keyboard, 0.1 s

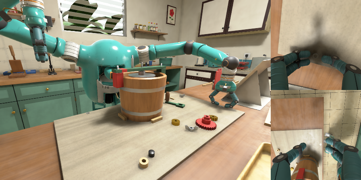R -325 11 455, -2 100 1, -59 -1 81, 52, tips 0 -35 146, 12 34 147, -12 34 146. L 480 280 651, 0 100 -1, -77 1 64, 26, tips 0 22 129, 12 -21 130, -12 -21 130. Base. Camera 296, 0 28 96, 100 0 0

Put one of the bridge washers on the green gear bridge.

L> f1 x1
